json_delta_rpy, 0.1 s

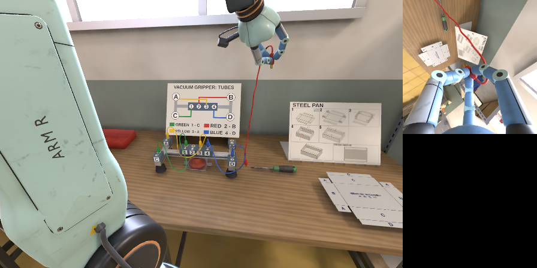R 428 -270 522, 56 -47 -68, 57 -37 73, 8, tips 0 -9 144, 13 4 146, -12 5 145. Base. Camera -146 -159 578, 87 14 -47, 14 -99 -3

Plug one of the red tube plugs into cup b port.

{"arm": {"position": {"x": 3.8, "y": 4.2, "z": 8.9}, "grip": 0.00}}
